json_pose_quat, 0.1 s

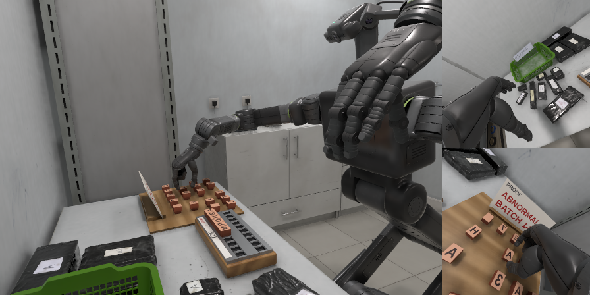R 561 -326 60, 0 0 -100, 100 1 0, 23, tips 15 20 124, 15 73 125, 7 43 74, -10 40 66, -21 39 60. L 498 398 336, 0 0 -100, -100 0 0, 96, tips 15 12 123, 21 -106 124, 4 -106 125, -13 -107 122, -28 -104 102. Base. Camera 808 664 415, -36 -91 -21, -92 38 -5
{"right": {"position": [0.561, -0.326, 0.060], "rotation": [0.000, -0.703, -0.711, 0.000], "gripper": 0.023, "thumb": [0.015, 0.020, 0.124], "index": [0.015, 0.073, 0.125], "middle": [0.007, 0.043, 0.074], "ring": [-0.010, 0.040, 0.066], "little": [-0.021, 0.039, 0.060]}, "left": {"position": [0.498, 0.398, 0.336], "rotation": [0.001, 0.707, -0.707, -0.001], "gripper": 0.096, "thumb": [0.015, 0.012, 0.123], "index": [0.021, -0.106, 0.124], "middle": [0.004, -0.106, 0.125], "ring": [-0.013, -0.107, 0.122], "little": [-0.028, -0.104, 0.102]}, "base": [0.000, 0.000, 0.000]}

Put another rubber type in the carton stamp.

{"right": {"position": [0.561, -0.325, 0.049], "gripper": 0.021, "thumb": [0.015, 0.022, 0.124], "index": [0.015, 0.071, 0.125], "middle": [0.007, 0.044, 0.073]}, "left": {"position": [0.497, 0.397, 0.336]}}
